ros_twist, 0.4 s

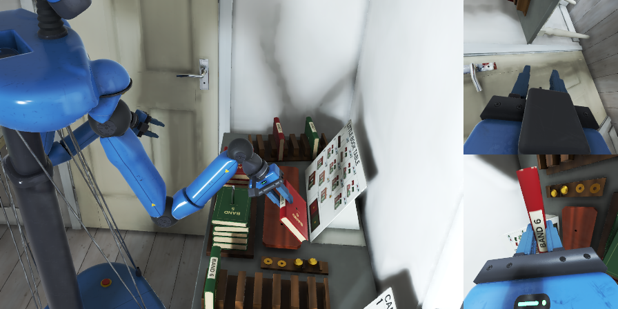R 490 -498 255, 48 -41 -77, -59 50 -63, 24. L 431 228 158, 81 0 -58, -58 0 -81, 43. Base. Camera -314 -1332 1209, 48 67 -57, 82 -57 2

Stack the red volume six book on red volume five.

right_twist: {linear: {x: 0.035, y: 0.231, z: 0.009}, angular: {x: -0.33, y: -0.37, z: 0.01}}
right_gripper: {position: 0.000}
left_twist: {linear: {x: 0.000, y: 0.000, z: 0.000}, angular: {x: 0.00, y: 0.00, z: 0.00}}
left_gripper: {position: 0.043}
cmd_vel: {linear: {x: 0.000, y: 0.000}, angular: {z: 0.000}}
